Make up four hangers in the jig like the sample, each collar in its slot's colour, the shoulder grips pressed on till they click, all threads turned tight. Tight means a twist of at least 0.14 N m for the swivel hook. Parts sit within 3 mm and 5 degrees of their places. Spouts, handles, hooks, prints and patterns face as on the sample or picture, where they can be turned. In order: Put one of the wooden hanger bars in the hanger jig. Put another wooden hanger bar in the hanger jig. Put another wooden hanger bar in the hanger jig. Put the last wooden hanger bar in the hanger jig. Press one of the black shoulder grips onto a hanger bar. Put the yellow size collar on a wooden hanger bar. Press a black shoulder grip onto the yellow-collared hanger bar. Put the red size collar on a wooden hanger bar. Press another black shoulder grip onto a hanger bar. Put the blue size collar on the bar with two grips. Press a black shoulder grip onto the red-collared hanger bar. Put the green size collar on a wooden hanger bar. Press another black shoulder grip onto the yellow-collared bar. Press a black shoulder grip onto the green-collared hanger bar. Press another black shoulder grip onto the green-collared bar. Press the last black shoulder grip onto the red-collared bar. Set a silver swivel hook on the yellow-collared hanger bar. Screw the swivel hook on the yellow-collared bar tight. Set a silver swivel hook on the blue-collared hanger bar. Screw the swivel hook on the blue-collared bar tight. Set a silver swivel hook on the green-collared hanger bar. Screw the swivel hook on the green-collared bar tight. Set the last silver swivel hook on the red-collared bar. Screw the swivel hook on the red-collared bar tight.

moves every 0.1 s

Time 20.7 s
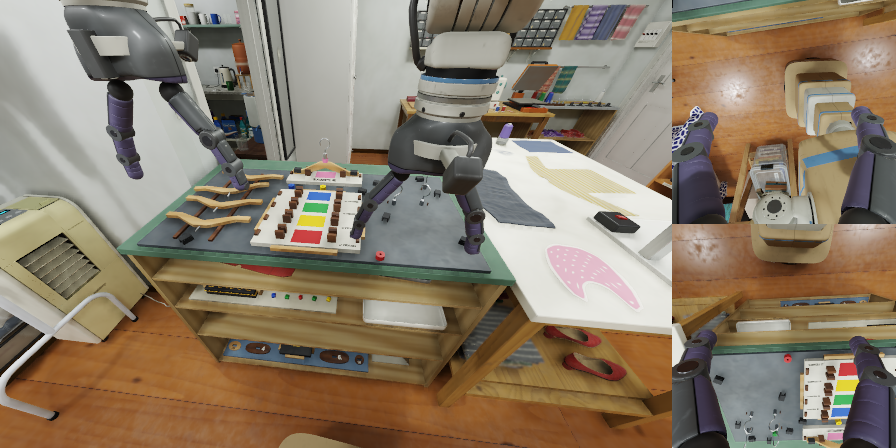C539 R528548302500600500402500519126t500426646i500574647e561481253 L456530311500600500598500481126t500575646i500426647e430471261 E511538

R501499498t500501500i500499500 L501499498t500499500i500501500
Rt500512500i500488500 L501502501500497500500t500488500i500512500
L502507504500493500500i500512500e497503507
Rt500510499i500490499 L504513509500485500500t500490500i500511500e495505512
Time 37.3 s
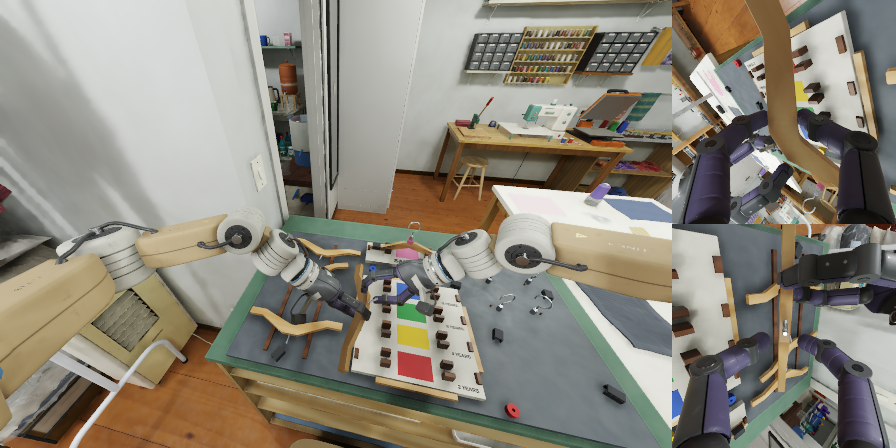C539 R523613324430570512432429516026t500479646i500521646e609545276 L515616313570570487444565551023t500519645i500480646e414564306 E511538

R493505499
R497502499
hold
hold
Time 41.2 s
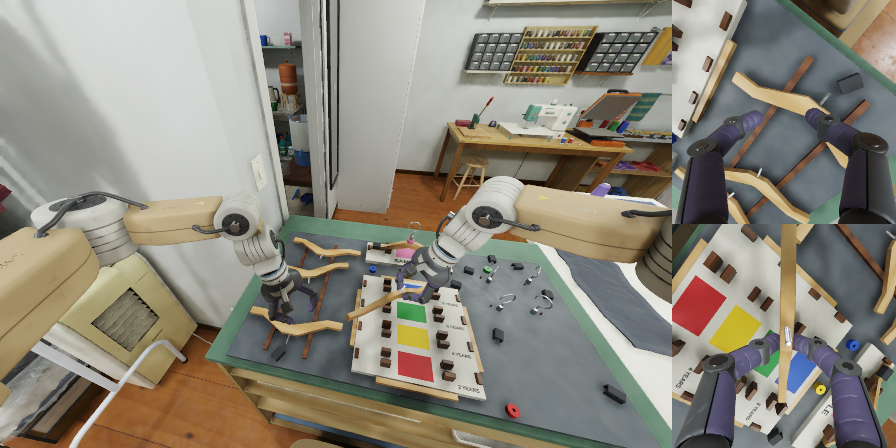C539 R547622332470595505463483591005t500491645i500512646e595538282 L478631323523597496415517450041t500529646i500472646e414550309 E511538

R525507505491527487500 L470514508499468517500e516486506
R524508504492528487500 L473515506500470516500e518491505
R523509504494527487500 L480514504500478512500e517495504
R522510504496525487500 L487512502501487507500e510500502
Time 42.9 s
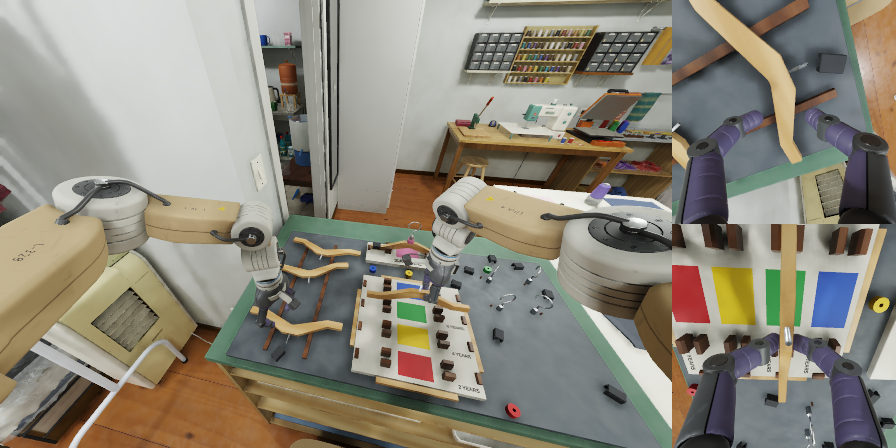C539 R564630336500600500519500598005t500491645i500512646e578543286 L465640326500600500444500417041t500529646i500472646e420546311 E511538

R501504495501501501500
R501509495503501502500
R501513496
R501514497
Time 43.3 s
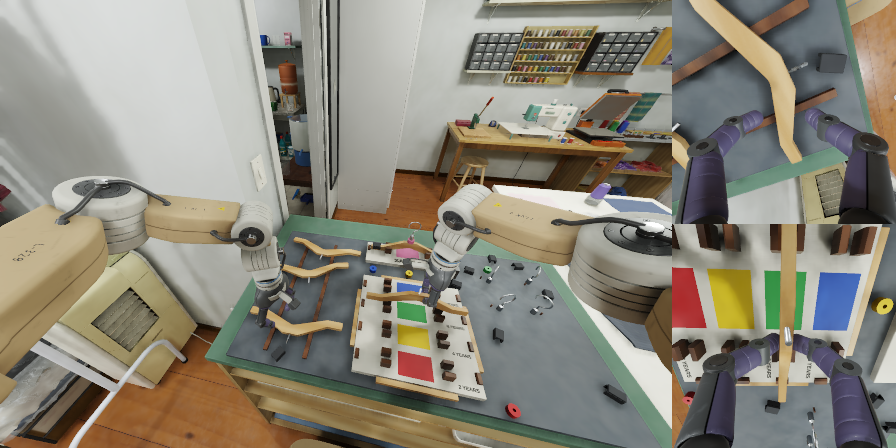C539 R564634335498600503520498598005t500491645i500512646e582545285 L465640326500600500444500417041t500529646i500472646e420546311 E511538

R500512497
R500510498
R500509498
R500509497
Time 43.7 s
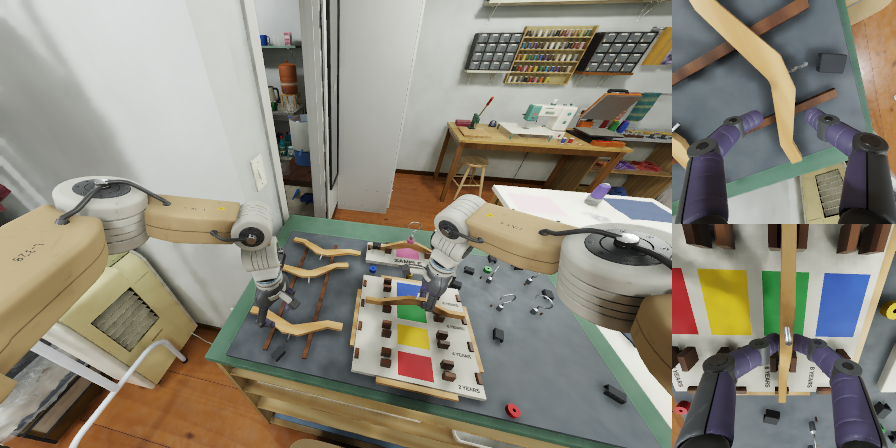C539 R564639335498600503520498598005t500491645i500512646e580548285 L465640326500600500444500417041t500529646i500472646e420546311 E511538

R500507497
R501505497
R501503497
hold
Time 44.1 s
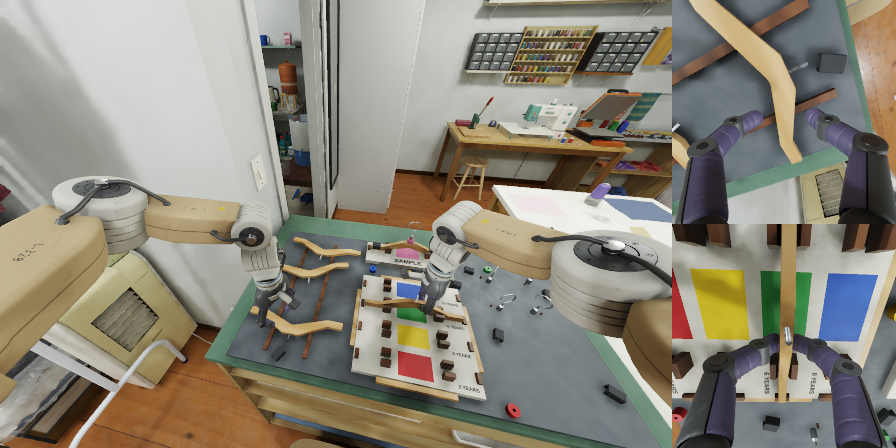C539 R564642335498600503520498598005t500491645i500512646e579550285 L465640326500600500444500417041t500529646i500472646e420546311 E511538

hold
Rt500523487i500464477 L500499499
Rt500508496i500486494
Rt500499500i500501500
Rt500497500i500503500
Rt500496500i500504500
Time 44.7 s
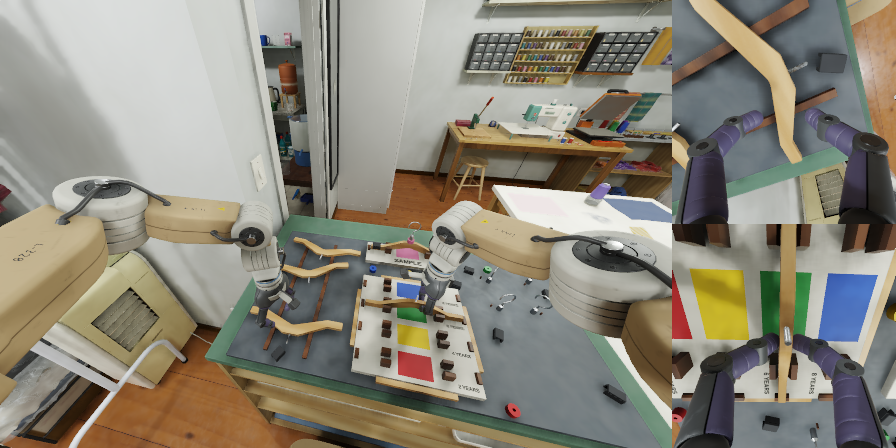C539 R564642335498600503520498598010t500488645i500514646e579550285 L465640327500600500444500417041t500529646i500472646e420546311 E511538

Rt500492500i500507500
Rt500493501
Ri500503501
hold
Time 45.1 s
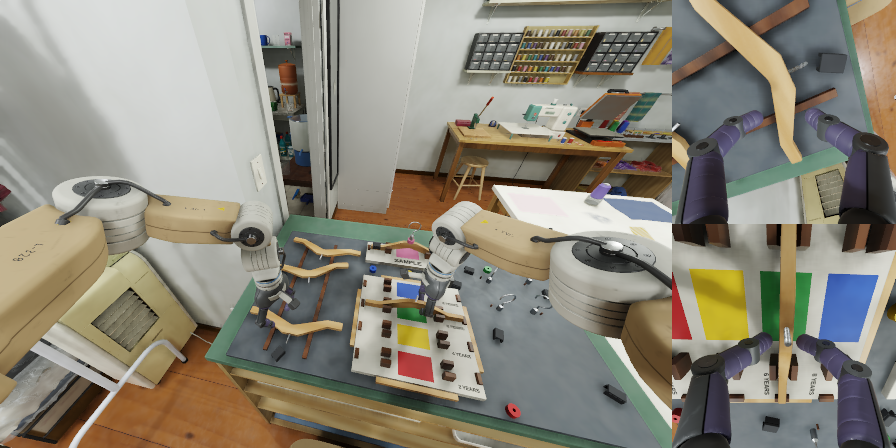C539 R564642335498600503520498598024t500480646i500520647e579551285 L465640326500600500444500417041t500529646i500472646e420546311 E511538

hold
hold
R501492497 L500506498
R501485496 L500514498500499500500
R501478496 L501522498
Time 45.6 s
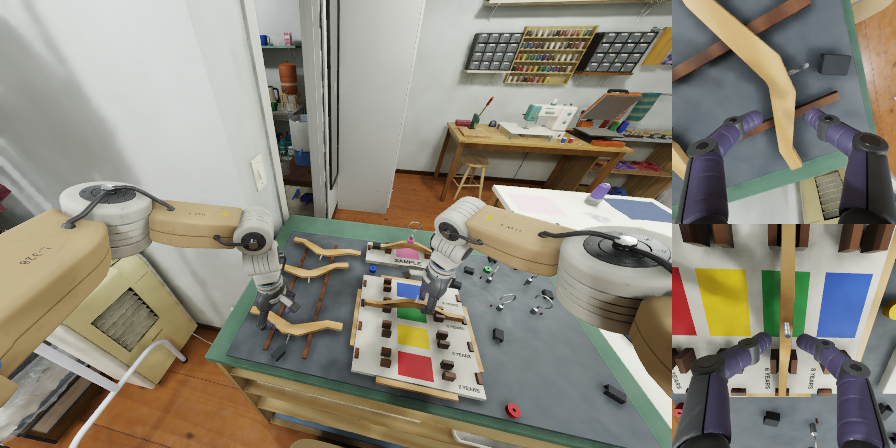C539 R564639335498600503520497598024t500480646i500520647e580549285 L465644326500600500444500417041t500529646i500472646e420548311 E511538

R500475496 L501525499
R501477496 L500521498
R501482497 L500514498
R501490497
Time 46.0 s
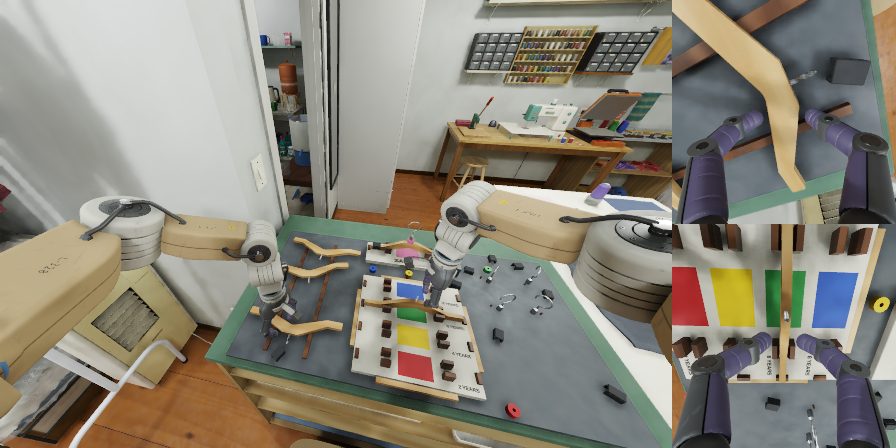C539 R564631335498600503520497598023t500480646i500520647e583543285 L465653326500600500444500417041t500529646i500472646e422554310 E511538

R500495497 L500501499
hold
hold
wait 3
L501497498
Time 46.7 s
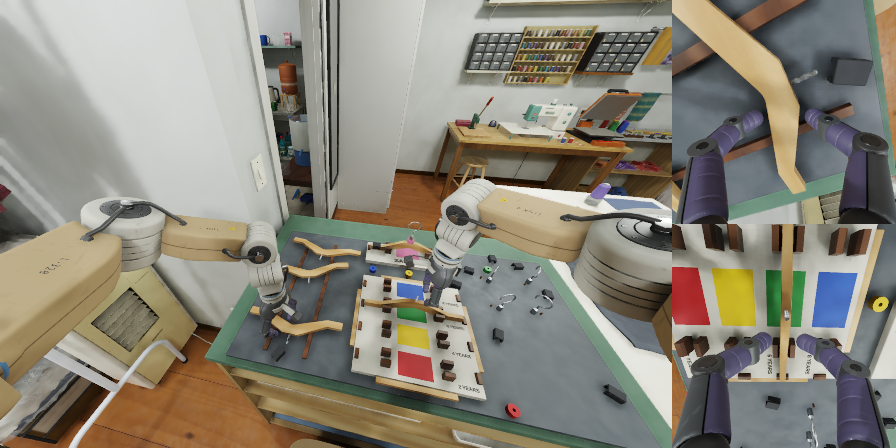C539 R564630335498600503520498598023t500480646i500520647e583543285 L465653326500600500444500417041t500529646i500472646e422555310 E511538

hold
hold
hold
L500499499t500489500i500511500
L500500499t500494499i500508498
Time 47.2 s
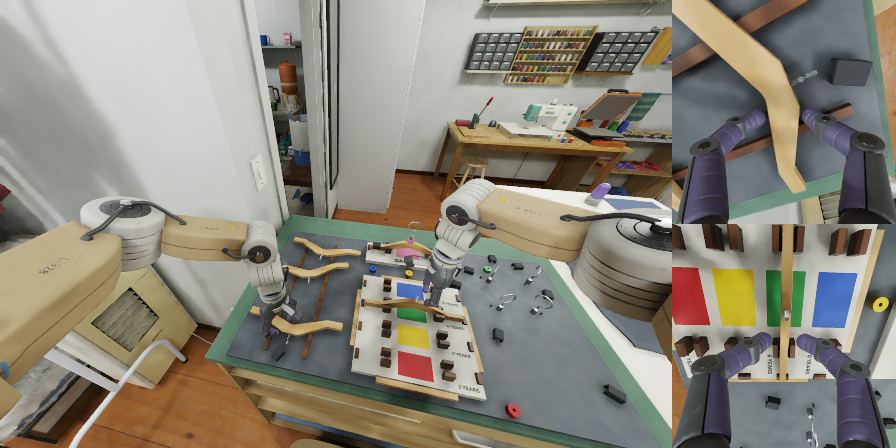C539 R564630335498600503520498598023t500480646i500520647e583543285 L465653326500600500444500417030t500523646i500476646e422554310 E511538

Lt500498500i500503500
Lt500498500i500503500
Lt500487496i500518494
Lt500477491i500531486
Lt500475488i500536481
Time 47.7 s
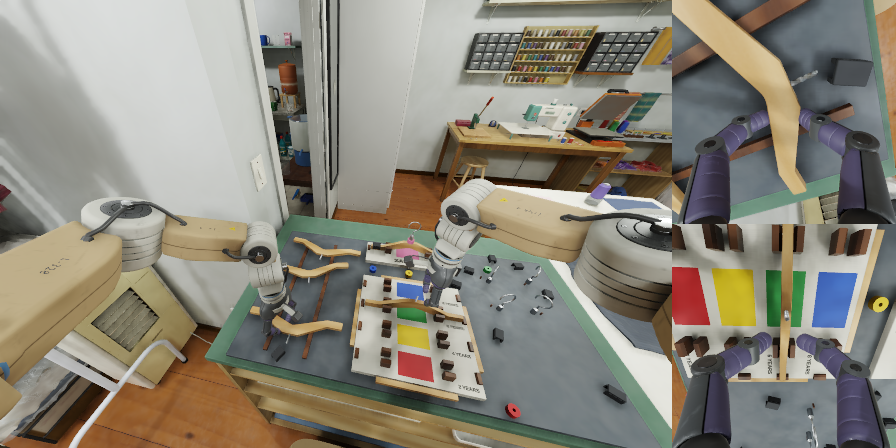C539 R564630335498600503520498598023t500480646i500520647e583543285 L465653326500600500444500417024t500520645i500480645e422555310 E511538

Li500535482
Lt500475489i500536482
Li500536481
R500498497t500499500i500501500 L501497499
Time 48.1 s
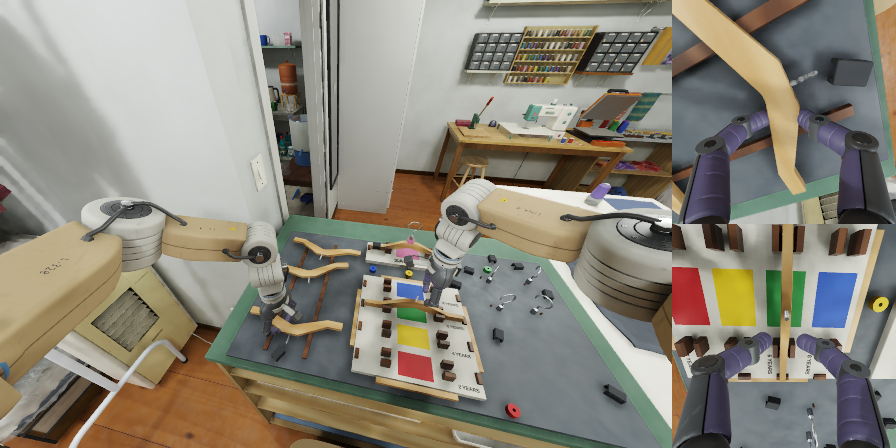C539 R564630335498600503520498598024t500480646i500520647e583543285 L465653326500600500444500417023t500520645i500480645e422555310 E511538

R497492496501496502500 L501491499500501500500
R494485495502490504500t500499500 L502483498500504499500
R488480492503480508500 L505479497500515498500
R483478490505472512500e526487493 L509478496500526496500
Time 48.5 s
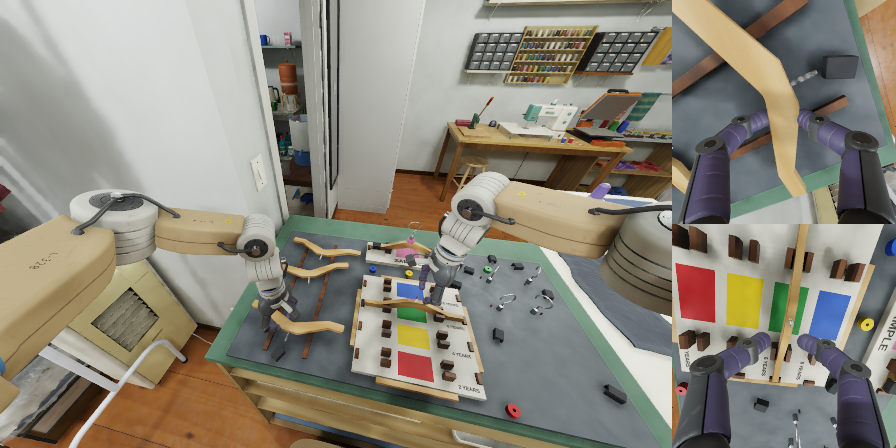C539 R560625333490599505501495600025t500479646i500521647e589540284 L466647326502600500433501425023t500520645i500480645e421551311 E511538

R480478489507468514500e529488491 L512481496500532495500e499484501
R478479488509466515500e527492490 L512485495500534494500e499486501
R477481489511466515500e525496490 L511487495501535494500e500489501
R478483489513468514500 L511489496502534494500e499490500
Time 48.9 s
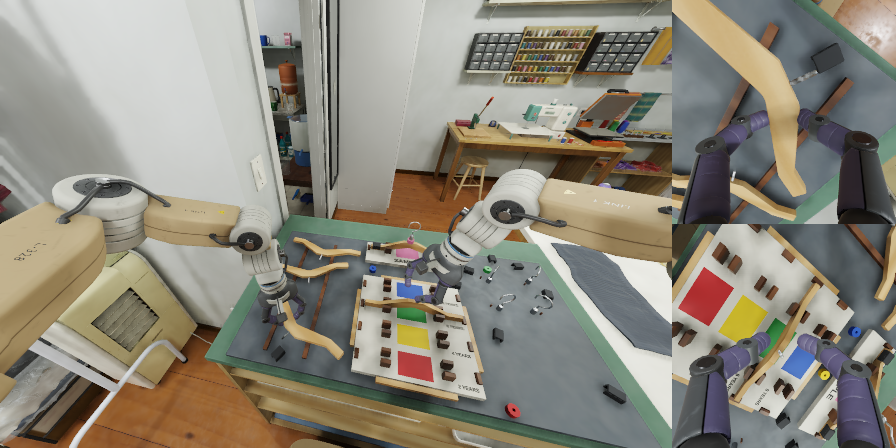C539 R550617330467594508458477588026t500479646i500521647e601536280 L471641325510600498407509466023t500520645i500480645e420546311 E511538

R477483489515469513500 L511489496503533493500
R477483489517470513500 L511489496503533493500
R477484489518471513500 L511490496504533493500
R477484490520471513500 L512490496505533493500
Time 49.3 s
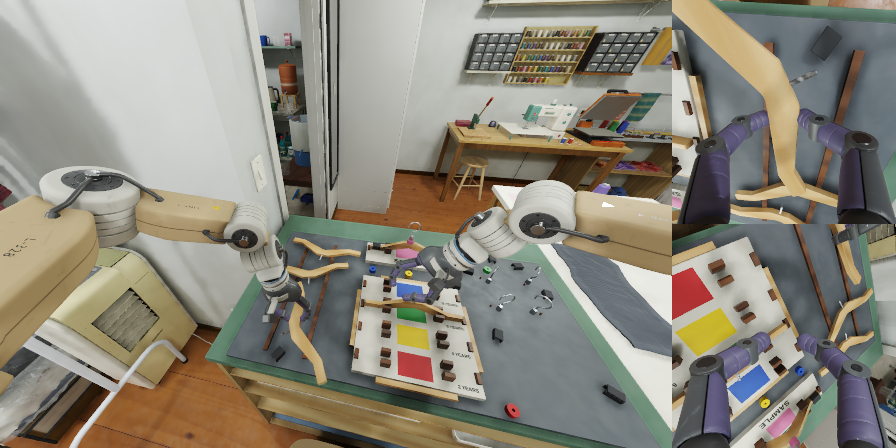C539 R540611326447584512433450554026t500479646i500521647e610537275 L476638324518598496403518513023t500520645i500480645e418543311 E511538

R477486490521473512500 L511491496505533493500
R478487490520475511500 L511491496506533493500
R482489492516482508500 L512491496507533493500
R488492494510490505500 L511491496508532493500e501491501
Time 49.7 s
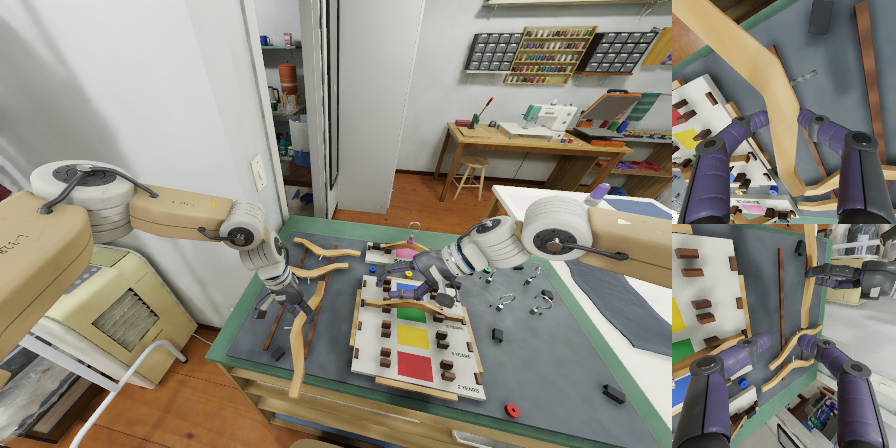C539 R531606323432573513429431517026t500479646i500521647e615540272 L481635322526597495421524557023t500520645i500480645e418541311 E511538

R493495496505495503500 L511491496508533492500
L511491495509533492500
R499498498 L512491495510532492500
L512491496510532492500
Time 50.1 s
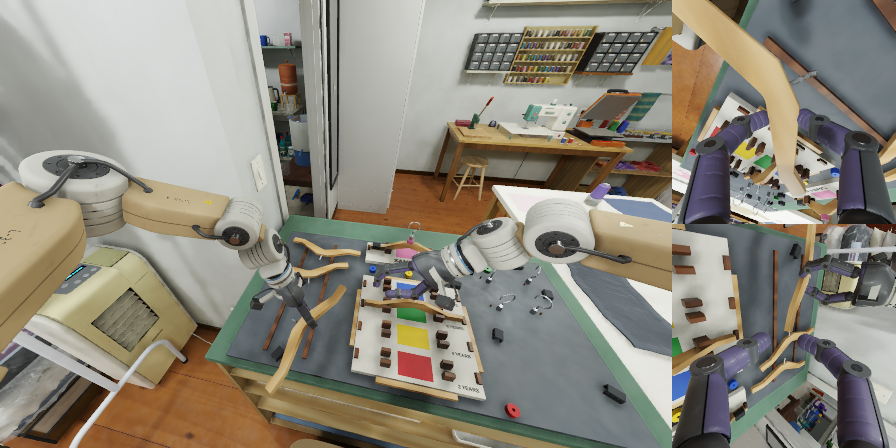C539 R530605322431571513430430513026t500479646i500521647e615541272 L487631321534594494459521589023t500520645i500480645e417537311 E511538

L511491496510531492500
L511492496511531492500
L511492496512531492500
L512492495513532492500e502494501
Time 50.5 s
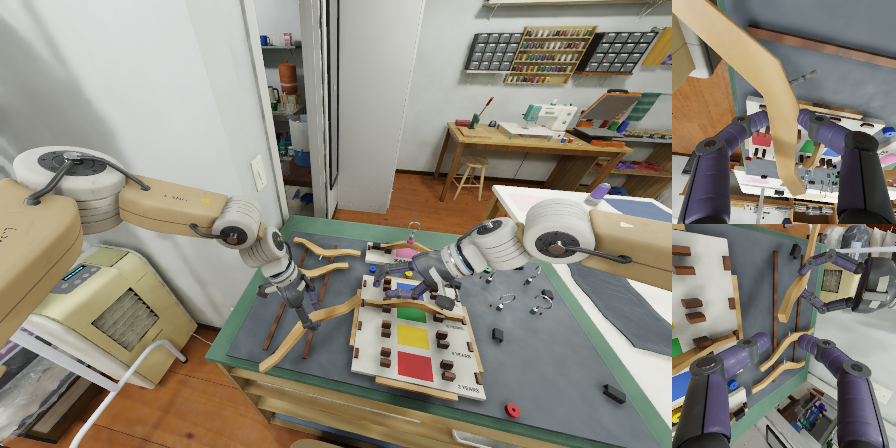C539 R530605322431571513430430514026t500479646i500521647e615541272 L491628320541591492504507600023t500520645i500480645e417536311 E511538

L512492495514531491500e503494500
L512492496514530491500
L512492496515530491500
L512491496515530491500
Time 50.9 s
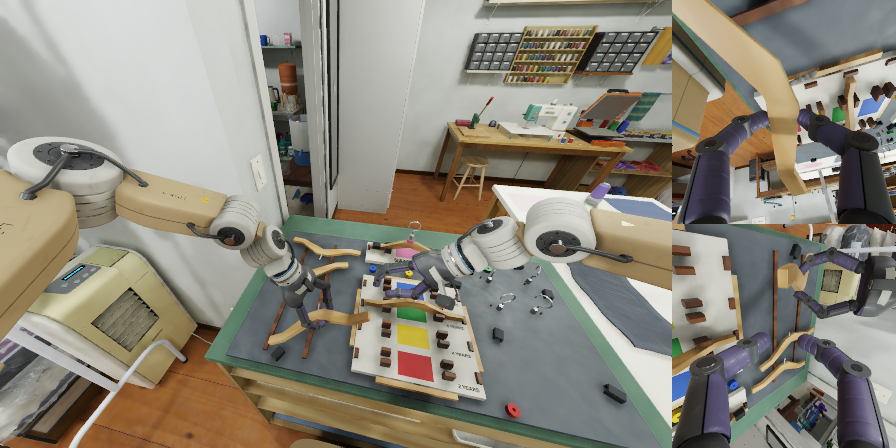C539 R530604322431571513430430514026t500479646i500521647e615540272 L497625318548587491545484588023t500519645i500480645e417533311 E511538

L511493495515529491500
L511493495516529491500
L512493495517528491500
L512492496518528491500
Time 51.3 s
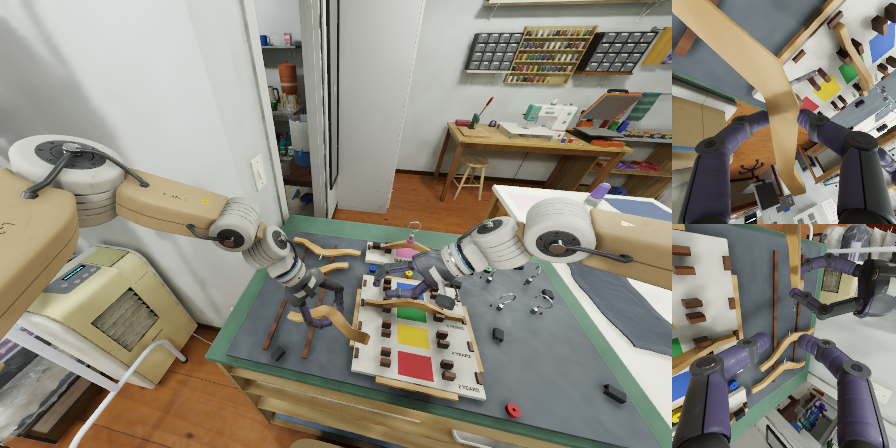C539 R530604322431571513430430514026t500479646i500521647e615540272 L502622317555583489572460557023t500519645i500480645e418533311 E511538

L512492496518528490500
L512492496519528490500e501503501
L511493496519527490500e500503501
L511493496520526491500e502502501
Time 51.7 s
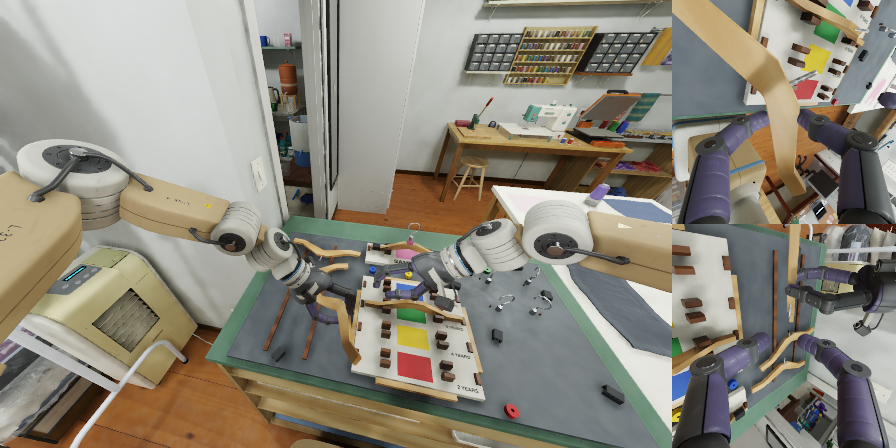C539 R530606322431571513430430514026t500479646i500521647e615541272 L507621316561578488579440512023t500519645i500480645e418534311 E511538

L512494495521526490500e504501501
L512492496521525490500e503502500
Re499500501 L512493496520524490500e501508501
L512493495519523491500e501509501
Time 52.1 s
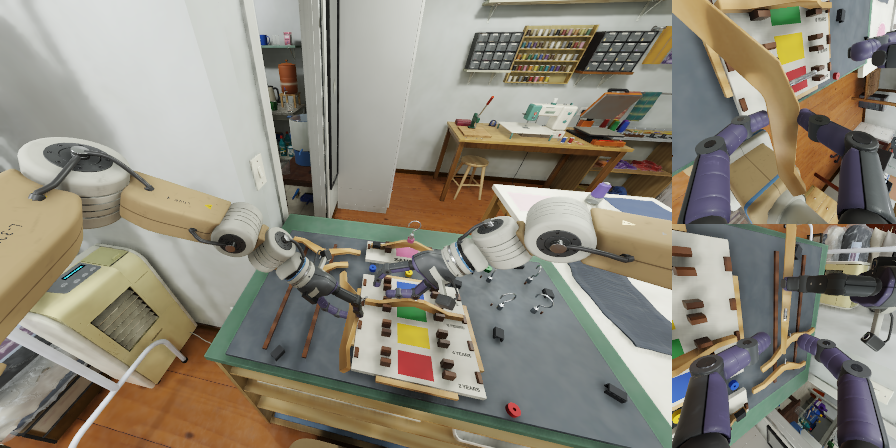C539 R530604322431571513430429514026t500479646i500521647e615541272 L512617314567573487566433467023t500519645i500480645e419534311 E511538

L511492496515517493500
L508496496510511496500
L505497497505505498500
L502497498502502499500
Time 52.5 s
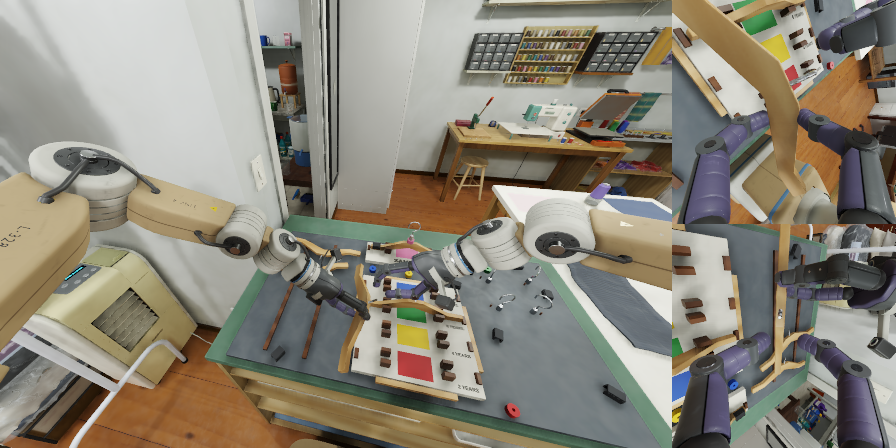C539 R530605322431571513430430514026t500479646i500521647e615540272 L515616314569571487557435450023t500519645i500480645e420535311 E511538

L500498499
hold
hold
hold
R500499500
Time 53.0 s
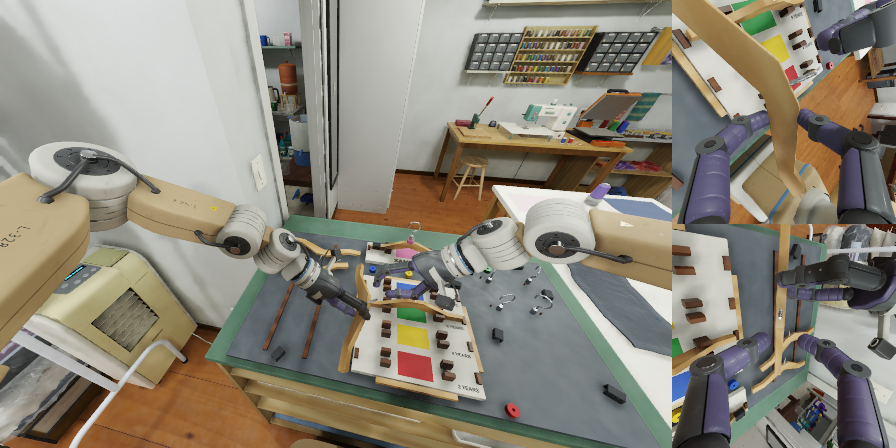C539 R530605322431571513430430514026t500479646i500521647e615540272 L516616314569571487557435450023t500519645i500480645e420535311 E511538

R499499501 L499499498
hold
hold
hold
R498503499
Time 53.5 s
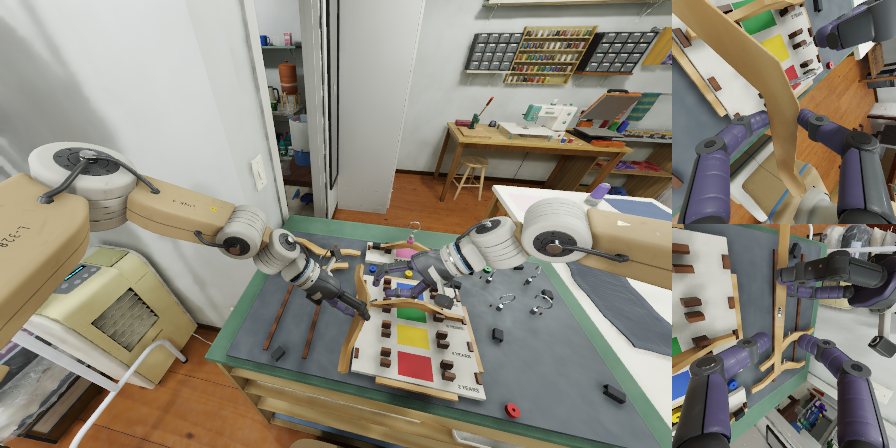C539 R530605323431571513430430514026t500479646i500521647e615540272 L515616313569571487557435450023t500519645i500480645e420535311 E511538

R495508499499501500500
R490514500
R486517502500501500500
R484517502500501500500
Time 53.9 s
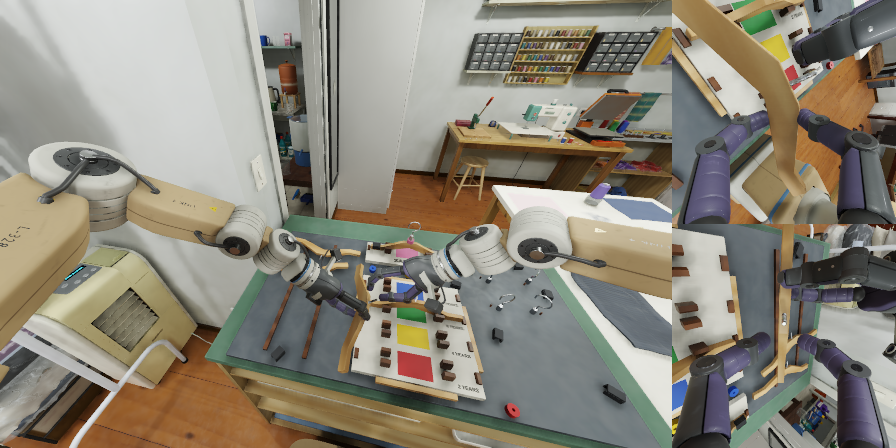C539 R526610323431571513431430515026t500479646i500521647e611544274 L515616314569571487557435450023t500519645i500480645e420535311 E511538

R485514501
R489510501
R493506500
R497502499 L500499499
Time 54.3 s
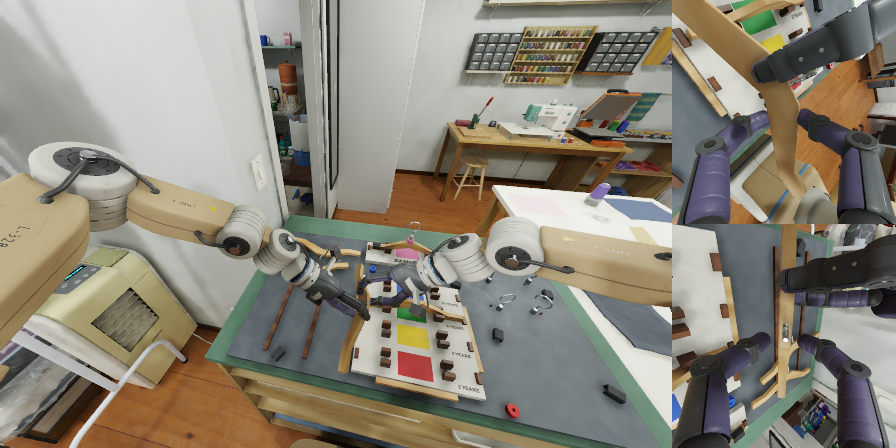C539 R522615324431571513431430516026t500479646i500521647e608547276 L515616313569571487557435450023t500519645i500480645e420535311 E511538

hold
hold
hold
R499499499t500505500i500494500
hold
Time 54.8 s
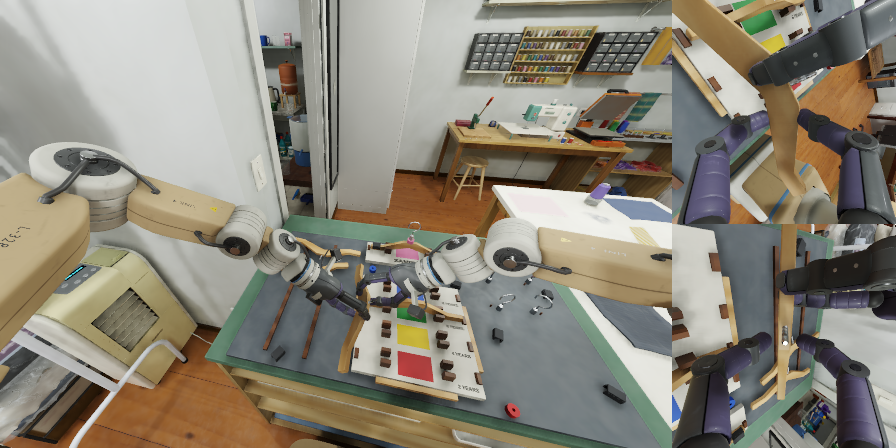C539 R521616324431571513431430516020t500481646i500518647e607548276 L515616314569571487557435450023t500519645i500480645e420535311 E511538

R499499499t500505500i500494500
Rt500505500i500494500
Rt500505500i500494500
Rt500505500i500494500
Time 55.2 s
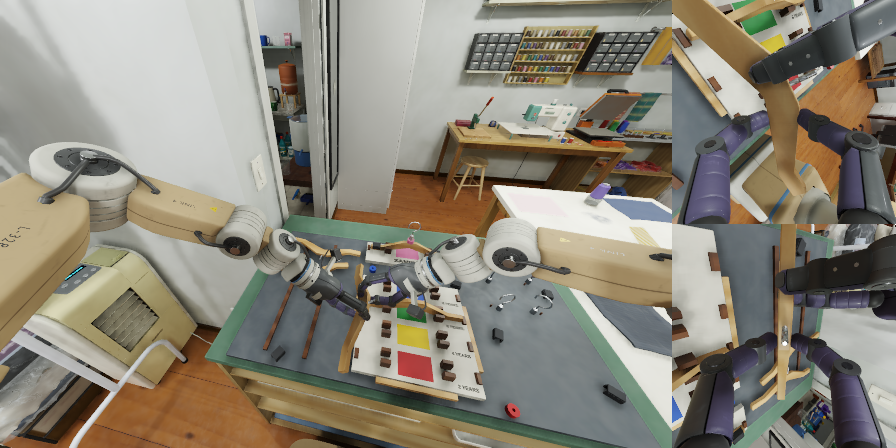C539 R521616324431571513431430516009t500487646i500513648e607548277 L515616314569571487557435450023t500519645i500480645e420535311 E511538

Rt500506498i500490496
Rt500518490i500472484
Rt500529482i500458470 Lt500482493i500529487
Rt500532479i500456465 Lt500494498i500510497
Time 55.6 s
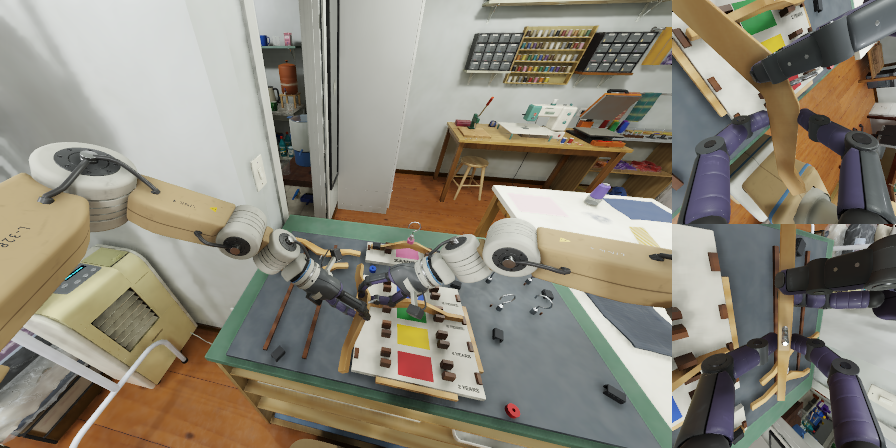C539 R521616324431571513431430516005t500489645i500511646e607548277 L516616314570571487557435450024t500520645i500480646e420535311 E511538

Ri500455465 Lt500501500i500499500
Lt500503500i500497500
Lt500504500i500496500
Lt500507500i500494500
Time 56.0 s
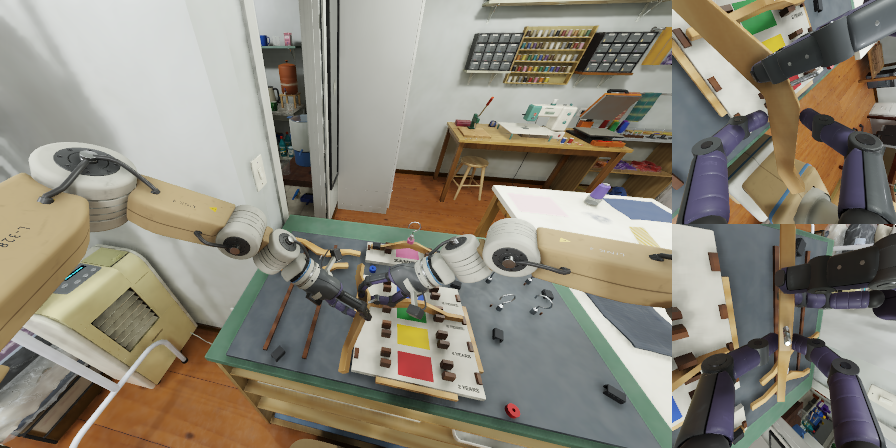C539 R521616324431571513431430516005t500489645i500511646e607548277 L515616314570571487557435450032t500524645i500476646e420535311 E511538

hold
Lt500504501
hold
hold
R504499498503497497500 L495494499
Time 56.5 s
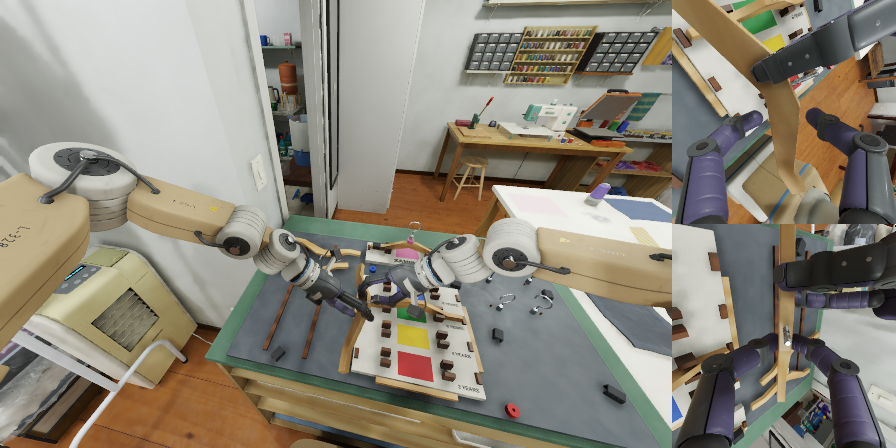C539 R521616324431571513431430516005t500489645i500511646e607548277 L515616314569571487557435450041t500529646i500472646e420535311 E511538

R509500497506492494500 L490489501500499501500i500500501
R514500496510486489500 L482485502496496503500
R516501496513481485500 L478485503492491506500
R517500496514478483500 L477495503486483510500
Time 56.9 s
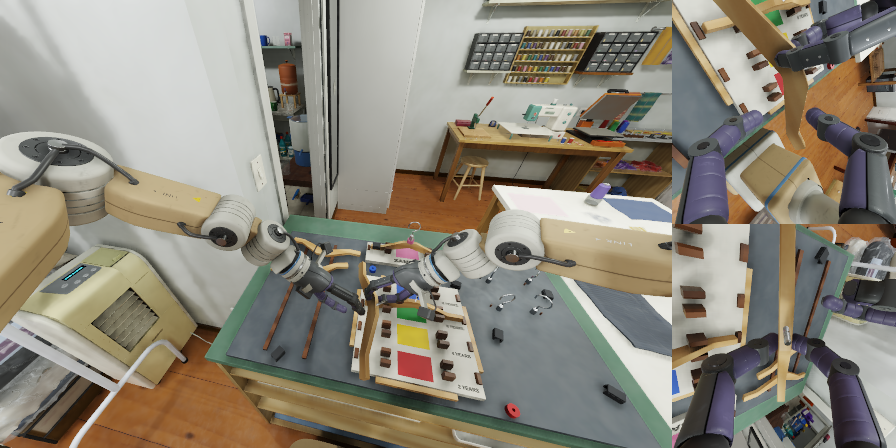C539 R526617324439579511421439493005t500489645i500511646e606542277 L509611315567573487562435457042t500530646i500471647e415531310 E511538

R518501496514476483500 L480508502482476514500
R518502496512475483500e484474506 L484516502481473516500
R519503496511474483500 L486518502483473516500
R518504496510474483500 L489514501488480512500
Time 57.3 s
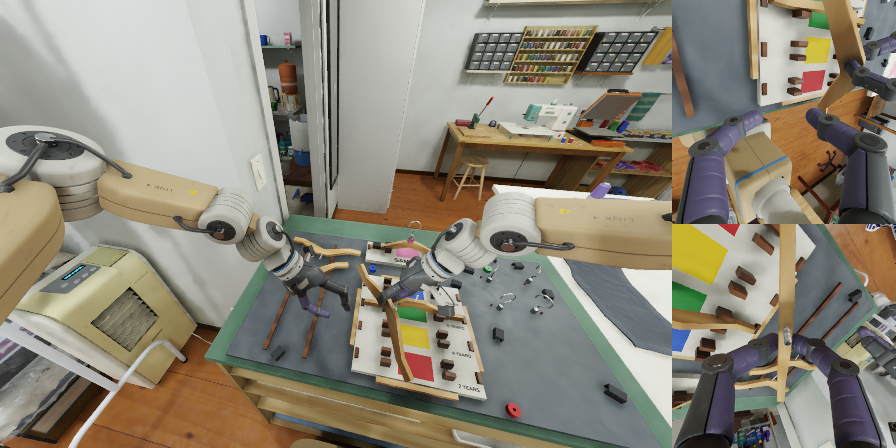C539 R534618322456589508418464455005t500489645i500511646e601531279 L501616316556582489583444499042t500529646i500471647e416530310 E511538

R518504496509474483500 L492510500493487507500e508499502
R517505496507473483500 L496505499496493504500e506500502
R517506495505473484500 Le503499501
R517508496504472484500
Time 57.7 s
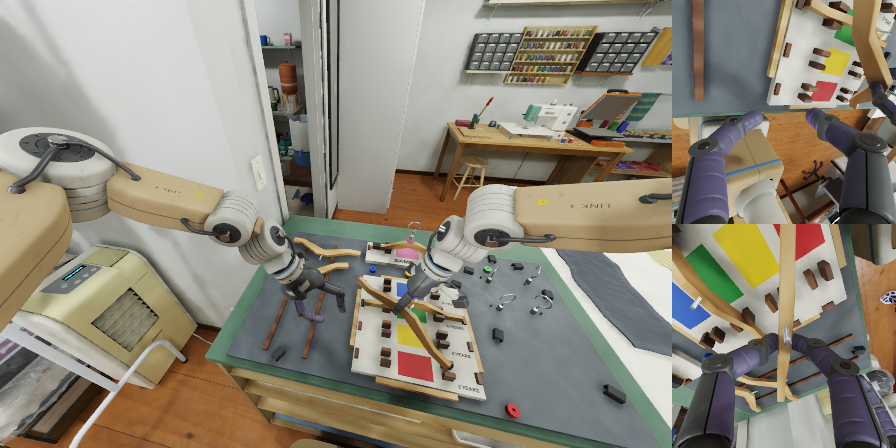C539 R542621321475597505436487424005t500489645i500511646e592525281 L499620317551585490586450514042t500529646i500471647e417530310 E511538

R517509496503472485500e476499506
R515511496502473486500e478507507
R513514496500474487500e478512507
R509516496500480490500e481515506
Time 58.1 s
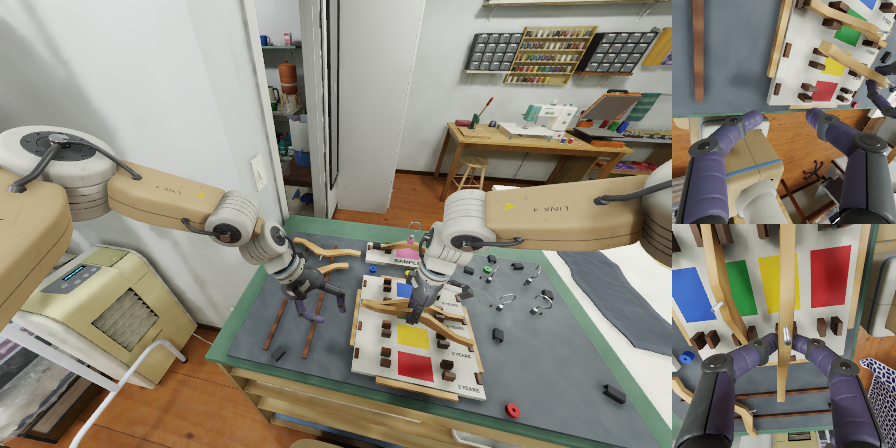C539 R549627320494600501469499405005t500489645i500511646e584526284 L499620317551585490586450514042t500529646i500471647e418530310 E511538

R505513498500488493500e489514504
R503507498500494496500e492512503
R501502498
hold
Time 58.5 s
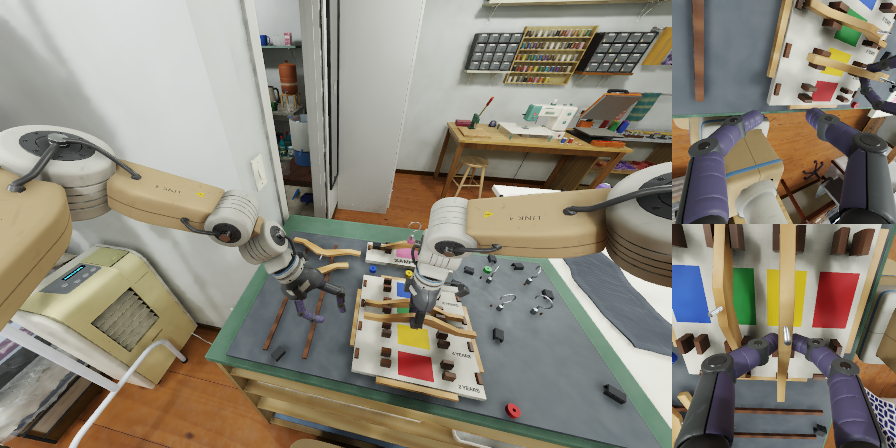C539 R550631320501600500481500402005t500489645i500511646e581530285 L499620317551585490586450514042t500529646i500471647e418530310 E511538

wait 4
L501499499
hold
hold
hold
R501504499497500501500
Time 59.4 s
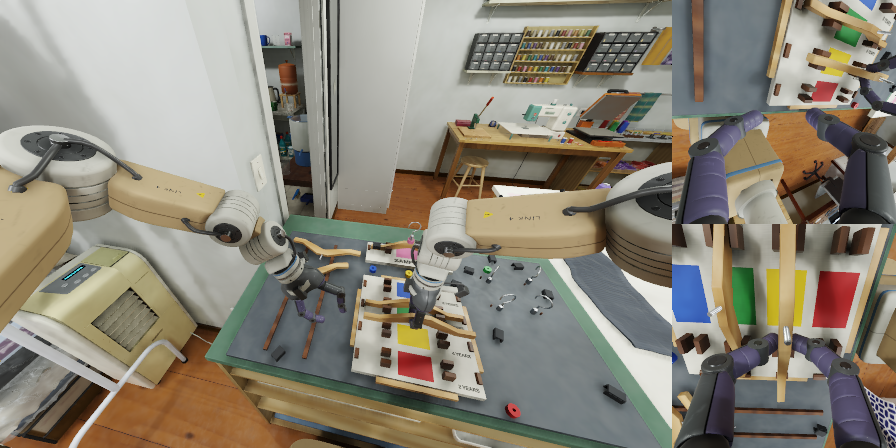C539 R550631320501600500481500402005t500489645i500511646e581530285 L499620317551585490586450514042t500529646i500471647e418530310 E511538

R501509499495501501500
R500513499
R500514498499500500500e495517502
R501513498e498518501
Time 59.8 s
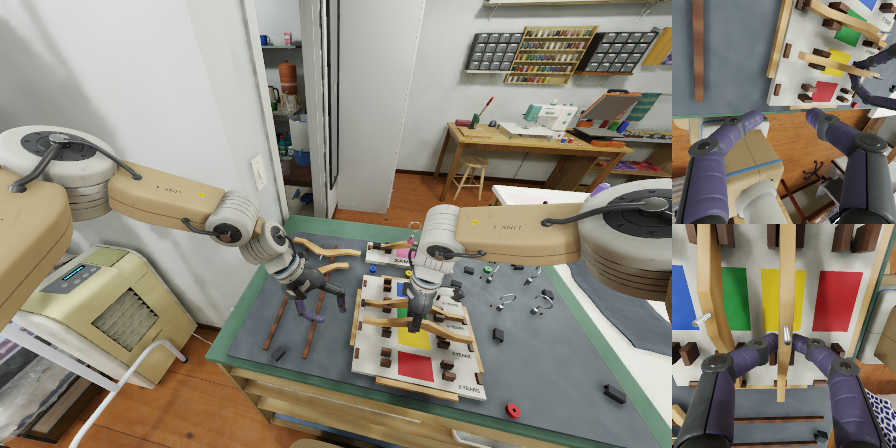C539 R550637320500600495480495402005t500489645i500511646e579535285 L500620317551585490586450514042t500529646i500471647e418530310 E511538

R501511498
R501510498
R500509498
R500507499
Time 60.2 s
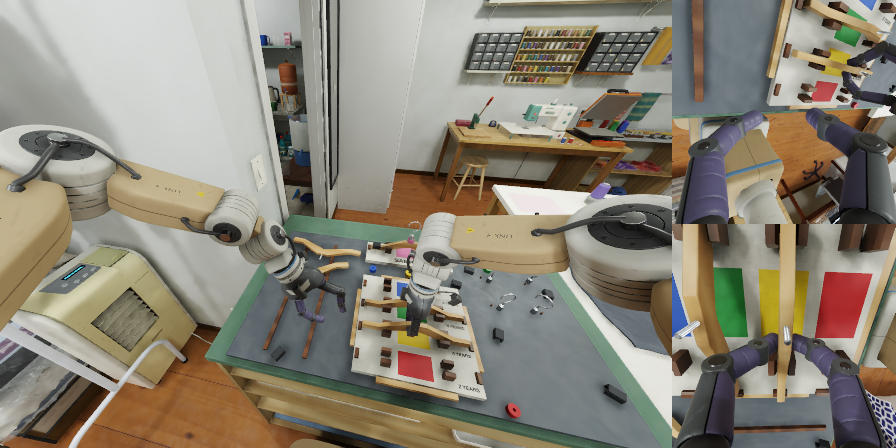C539 R550641320500600495480495402005t500489645i500511646e578540286 L499620317551585490586450514042t500529646i500471647e418530310 E511538

R500505499t500530481i500455464
R501503498
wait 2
Rt500523487i500463476
Rt500508496i500486494
Rt500499500i500501500
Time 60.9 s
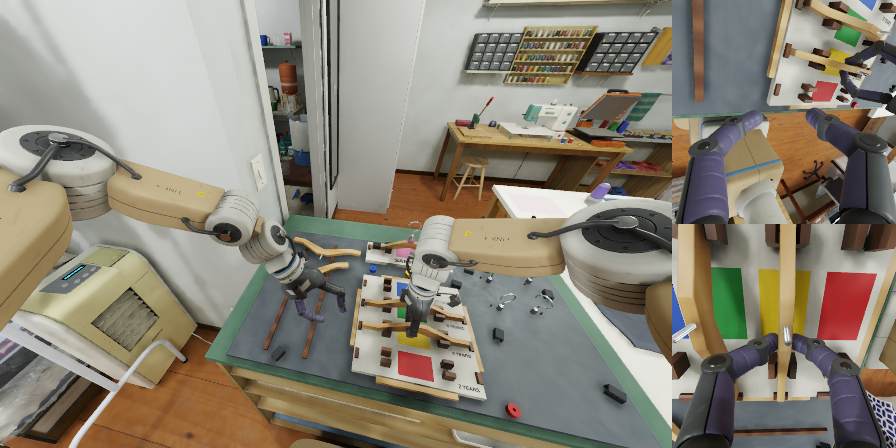C539 R550642320500600496480496402006t500489645i500511647e578541286 L500620317551585490586450514042t500529646i500471647e418530310 E511538

Rt500497500i500503500
Rt500496500i500504500
Rt500491501i500508500
Rt500493501
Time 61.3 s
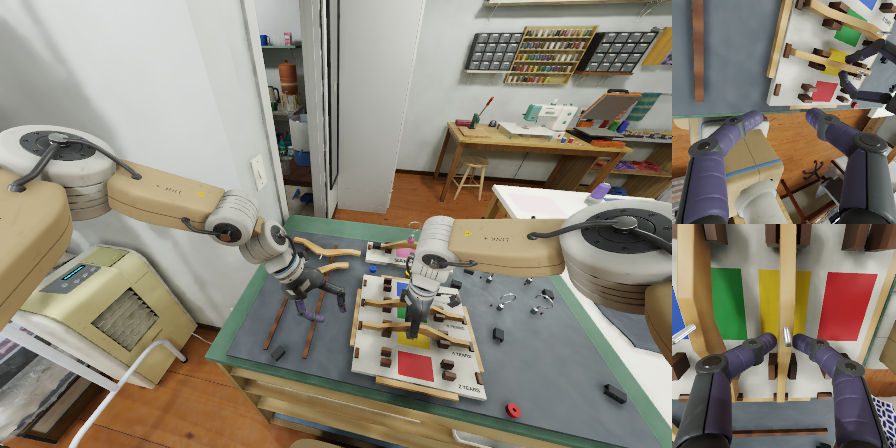C539 R550642320500600496480496402016t500483645i500516647e578541286 L499620317551585490586450514042t500529646i500471647e418530310 E511538

Rt500497501i500504500
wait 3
Rt500499500
R501498498
hold
hold
R501499498
hold
R501498498
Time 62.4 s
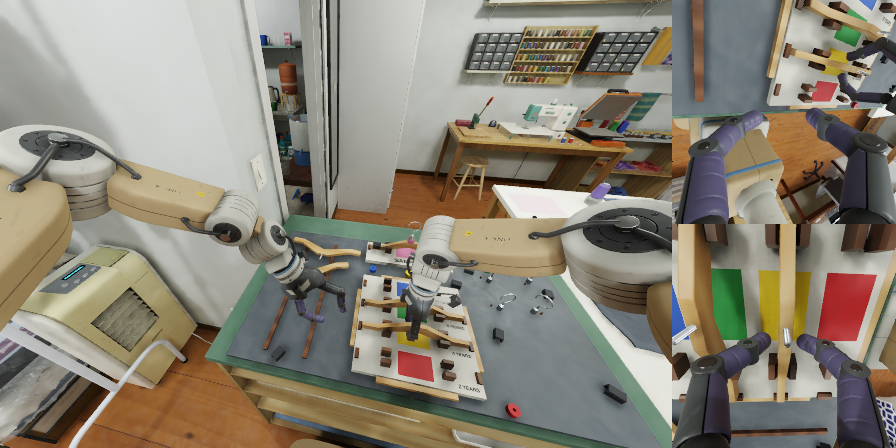C539 R551642320500600496480496402025t500479646i500520647e578541286 L499620317551585490586450514042t500529646i500471647e418530310 E511538

R500492498
R501483499
R502470499
R506458497
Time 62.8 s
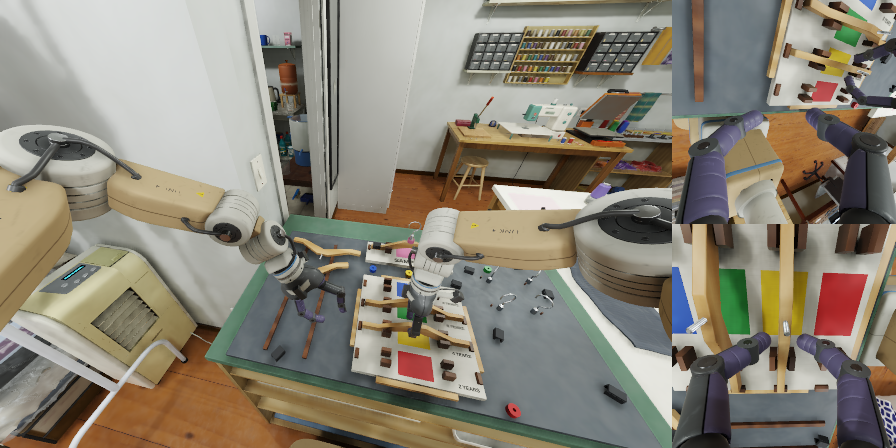C539 R551636320500600496480496402025t500479646i500520647e580536285 L499620317551585490586450514042t500529646i500471647e418530310 E511538

R519454488501500500500
R533453479501500500500
R543458472501500500500
R546461470501500500500e547468474
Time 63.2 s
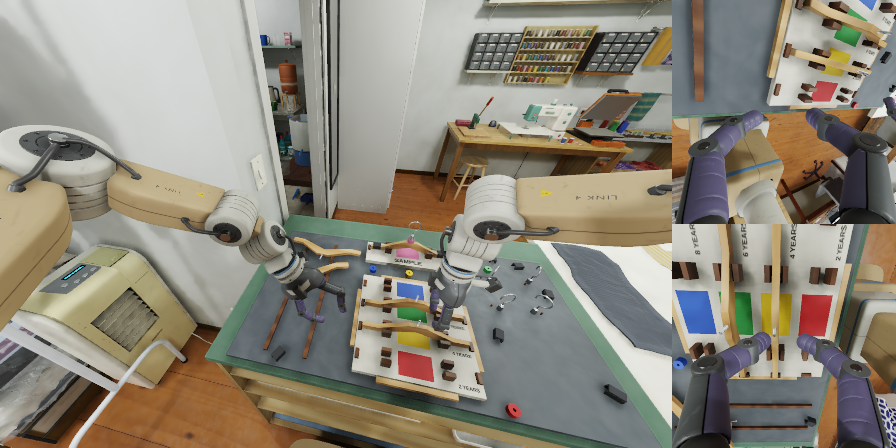C539 R562618313500600498480498402025t500479646i500520647e596522279 L500620317551585490586450514042t500529646i500471647e418530310 E511538

R546465469501500500500
R543469471501500500500
R534477477
R522486485
